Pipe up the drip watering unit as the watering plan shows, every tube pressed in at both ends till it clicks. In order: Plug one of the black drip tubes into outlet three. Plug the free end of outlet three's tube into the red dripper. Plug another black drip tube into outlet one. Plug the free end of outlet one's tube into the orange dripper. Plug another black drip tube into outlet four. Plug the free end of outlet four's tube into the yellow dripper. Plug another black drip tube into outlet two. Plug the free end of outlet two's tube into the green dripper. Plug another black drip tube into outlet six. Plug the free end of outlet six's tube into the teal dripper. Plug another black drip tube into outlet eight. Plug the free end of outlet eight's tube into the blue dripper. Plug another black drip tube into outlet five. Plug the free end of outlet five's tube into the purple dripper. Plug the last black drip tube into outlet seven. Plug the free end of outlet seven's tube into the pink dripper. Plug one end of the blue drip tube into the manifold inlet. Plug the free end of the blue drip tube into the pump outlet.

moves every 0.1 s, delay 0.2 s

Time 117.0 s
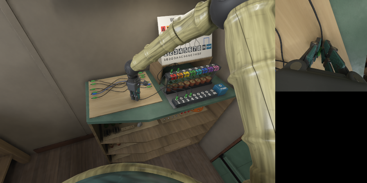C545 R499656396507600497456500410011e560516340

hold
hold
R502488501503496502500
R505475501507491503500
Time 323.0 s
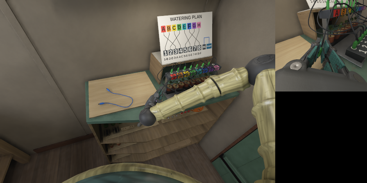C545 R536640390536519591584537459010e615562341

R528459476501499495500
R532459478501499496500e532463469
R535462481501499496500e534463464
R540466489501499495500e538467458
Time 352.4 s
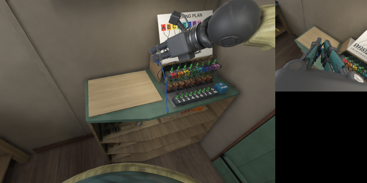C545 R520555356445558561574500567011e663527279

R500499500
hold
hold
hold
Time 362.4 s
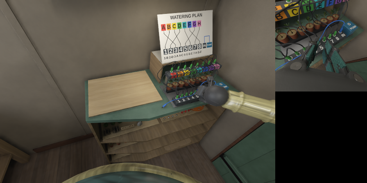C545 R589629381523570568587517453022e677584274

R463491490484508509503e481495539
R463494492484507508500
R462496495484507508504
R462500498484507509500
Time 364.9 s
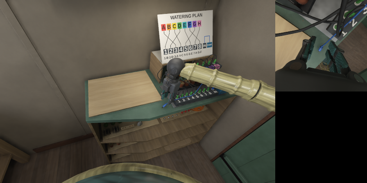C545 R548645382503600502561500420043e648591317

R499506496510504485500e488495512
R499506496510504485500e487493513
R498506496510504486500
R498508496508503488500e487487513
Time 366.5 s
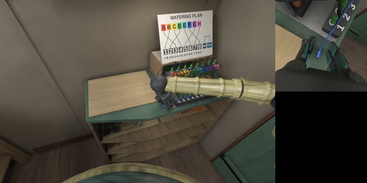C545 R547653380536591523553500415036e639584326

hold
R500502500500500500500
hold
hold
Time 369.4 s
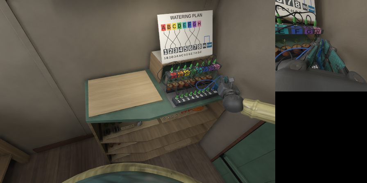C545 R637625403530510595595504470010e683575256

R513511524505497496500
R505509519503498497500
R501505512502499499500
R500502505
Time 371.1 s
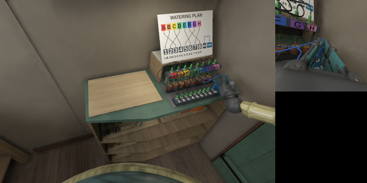C545 R645633414524500597597500476010e681579263

R500504500
R499503500
hold
hold
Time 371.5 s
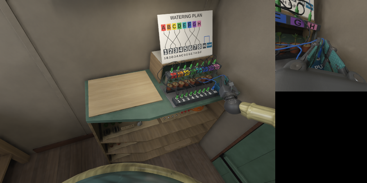C545 R645634414525499597597500475010e681580263

R499503500
R499505500
hold
hold
hold
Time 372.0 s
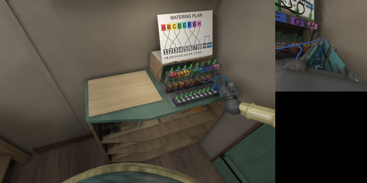C545 R645635414525499597597500475010e681580263

R499506500
R499509500
R499510501
R499510501
R499508501
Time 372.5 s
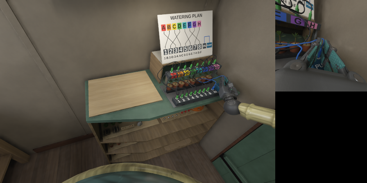C545 R646636414525499597597500475010e681581264

hold
hold
R499502500
R498498500
R498497499
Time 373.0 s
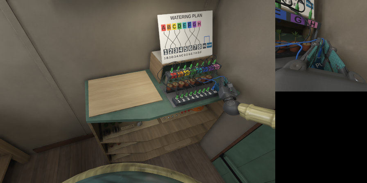C545 R646636414525499597597500475010e681581264

hold
hold
R497498500500500500511
hold
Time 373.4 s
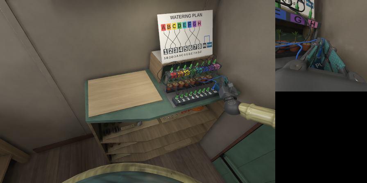C545 R645636413525500597597500475010e680580263

hold
hold
R500500500
hold
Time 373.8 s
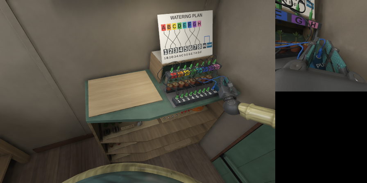C545 R645636414525500597597500475021e681580264

hold
hold
R496500484
R491499467
R489494454
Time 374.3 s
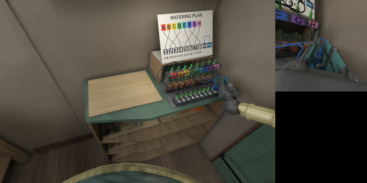C545 R644636411525500597597500475021e681580261

R487488451500499500519
R485481453500495499500
R484474458501491499540
R484474465501487500530
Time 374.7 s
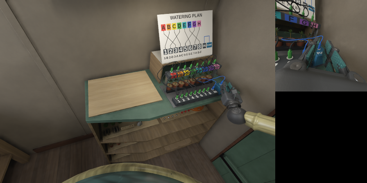C545 R640633393523501597597500477033e685580243

R485476473500485500540
R487480480500486500522
R490484484500487500519
R493489489500490500500
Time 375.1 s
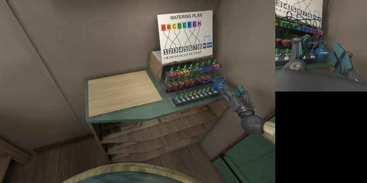C545 R633622379505500600600500495092e686580222

R495493494501494500500
R497496498
hold
R499499499
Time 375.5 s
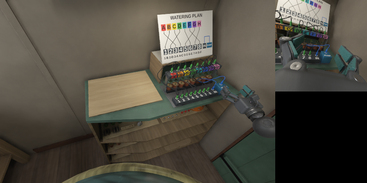C545 R631618375494500600600500506102e686581215

R499499499
hold
hold
hold
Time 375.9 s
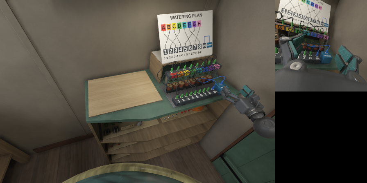C545 R630618375493499600600500507102e686581215

hold
hold
hold
hold
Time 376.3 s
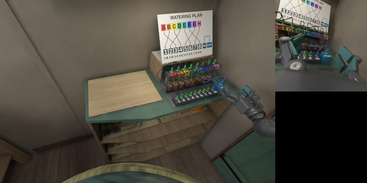C545 R630618375493499600600500507102e686581215

hold
hold
hold
hold
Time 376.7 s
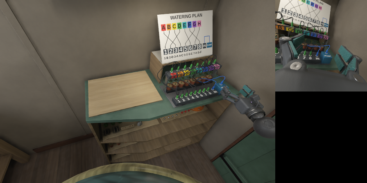C545 R630618375493499600600500507102e686581215

done
